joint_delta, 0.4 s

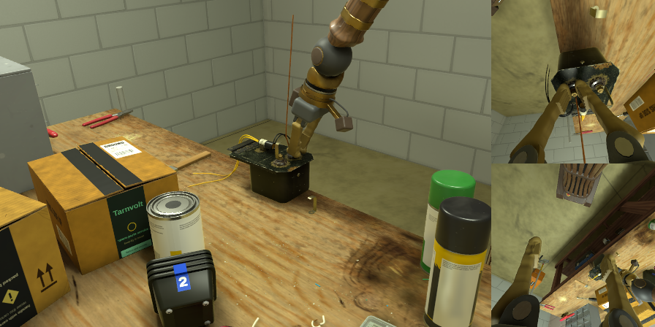R joints 130 11 80 98 128 84 -99, 362 22 379, 0 0 -100, 0 100 0, 100. L joints 121 27 15 94 -63 -16 23, 559 290 101, 34 -10 -94, 28 96 0, 9. Torso joints 460. Camera 322 1119 468, 36 -83 -42, -93 -37 -6

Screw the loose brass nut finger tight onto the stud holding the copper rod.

R500500500499500501499500 L434626650453512387186499
